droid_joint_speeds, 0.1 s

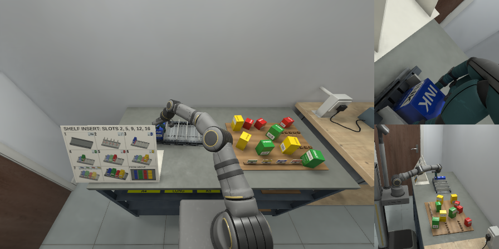R joints -6 67 45 48 -9 55 -63, 551 332 74, 0 0 -100, 3 100 0, 34, tips 13 8 104, 13 71 105, 5 37 62. Torso joints 559. Base. Head 0 46. Camera 21 159 682, 70 0 -72, 0 -100 0

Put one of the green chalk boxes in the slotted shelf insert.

[0.18, -0.43, 0.01, 0.31, 0.08, 0.03, 0.26, 0.55, 0.000, 0.000, 0.000, 0.000, 0.000, 0.000, 0.000, 0.000, 0.000, 0.000, 0.000, 0.000, 0.00, 0.00, 0.00]
